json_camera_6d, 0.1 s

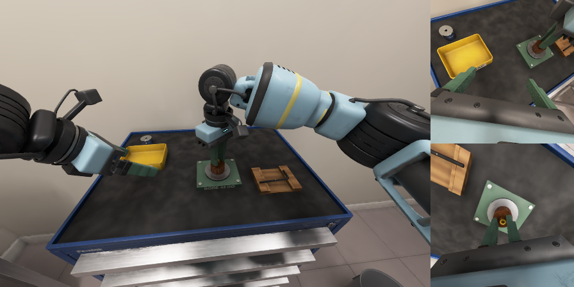R 8 45 422, 1 82 58, -71 41 -57, 19. L -188 42 340, 36 32 88, 83 33 -46, 110. Base. Head -6 35. Camera 349, 0 -81 -58
{"right": {"position": [0.008, 0.045, 0.422], "rotation": [0.706, 0.407, -0.580, -0.709, 0.411, -0.574], "gripper": 0.019}, "left": {"position": [-0.188, 0.042, 0.340], "rotation": [0.435, -0.888, 0.150, 0.827, 0.328, -0.456], "gripper": 0.110}, "base": [0.000, 0.000, 0.000], "head": [-0.106, 0.618]}

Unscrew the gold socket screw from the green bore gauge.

{"right": {"position": [0.008, 0.045, 0.422], "rotation": [0.689, 0.416, -0.593, -0.725, 0.402, -0.560], "gripper": 0.027}, "left": {"position": [-0.188, 0.042, 0.340], "rotation": [0.435, -0.888, 0.150, 0.827, 0.328, -0.456], "gripper": 0.110}, "base": [0.000, 0.000, 0.000], "head": [-0.106, 0.618]}
